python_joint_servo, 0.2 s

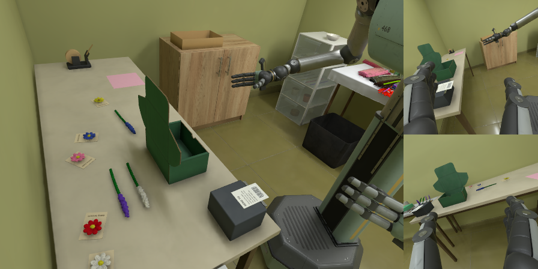R joints -34 29 13 106 -22 22 128, 471 -314 142, 89 45 -7, 42 -87 -25, 126, tips 0 -75 145, 23 74 147, 0 74 147, -23 74 147. L joints -31 60 15 87 -62 61 74, 367 371 195, 38 -92 -7, -87 -33 -37, 126, tips 0 76 145, 23 -74 147, 0 -74 147, -23 -74 147. Torso joints 833. Base. Camera 830 711 602, -14 -80 -59, -99 11 10
right.servo_j([-0.588, 0.511, 0.222, 1.849, -0.386, 0.388, 2.231])
right.gripper.move(0.126)
right.move_thumb(0.000, -0.075, 0.145)
right.move_index(0.023, 0.074, 0.147)
right.move_middle(0.000, 0.074, 0.147)
right.move_ring(-0.023, 0.074, 0.147)
left.servo_j([-0.549, 1.046, 0.254, 1.527, -1.080, 1.073, 1.295])
left.gripper.move(0.126)
left.move_thumb(0.000, 0.076, 0.145)
left.move_index(0.023, -0.074, 0.147)
left.move_middle(0.000, -0.074, 0.147)
left.move_ring(-0.023, -0.074, 0.147)
torso.move(0.833)
base.move(0.000, 0.000, 0.000)

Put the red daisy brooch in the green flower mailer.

right.servo_j([-0.581, 0.509, 0.214, 1.833, -0.386, 0.397, 2.221])
left.servo_j([-0.539, 1.047, 0.233, 1.516, -1.077, 1.076, 1.283])
torso.move(0.861)
